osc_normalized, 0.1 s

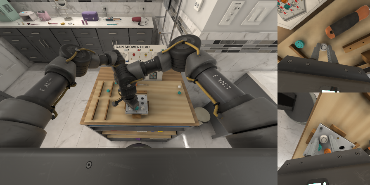R 401 53 92, 0 0 -100, 71 70 0, 35. L 633 145 32, 0 0 -100, -71 -70 0, 24. Base. Head 0 54. Camera 123 0 652, 58 0 -81, 0 -100 0

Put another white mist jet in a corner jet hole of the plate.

[0.038, -0.092, 0.033, 0.000, 0.000, 0.000, 0.24, -0.063, -0.038, 0.074, 0.000, 0.000, 0.000, 0.66, 0.000, 0.000, 0.000, 0.000, 0.000]
